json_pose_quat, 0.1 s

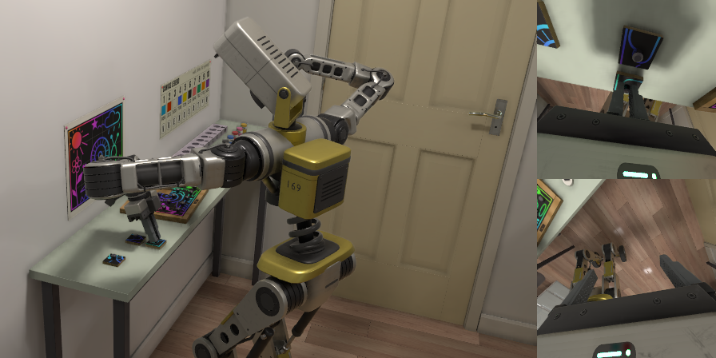R 269 -300 256, 0 0 -100, 0 -100 0, 110. L 271 256 28, -34 -16 -93, 42 -91 0, 11. Base. Camera -942 1292 904, 57 -72 -39, -76 -65 9
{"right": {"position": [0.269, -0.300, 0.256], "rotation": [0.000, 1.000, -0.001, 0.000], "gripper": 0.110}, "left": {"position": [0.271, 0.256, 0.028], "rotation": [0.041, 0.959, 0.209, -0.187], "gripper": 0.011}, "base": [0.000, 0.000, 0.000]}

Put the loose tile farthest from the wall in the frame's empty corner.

{"right": {"position": [0.269, -0.300, 0.257]}, "left": {"position": [0.273, 0.256, 0.052], "rotation": [0.042, 0.958, 0.213, -0.187], "gripper": 0.000}}
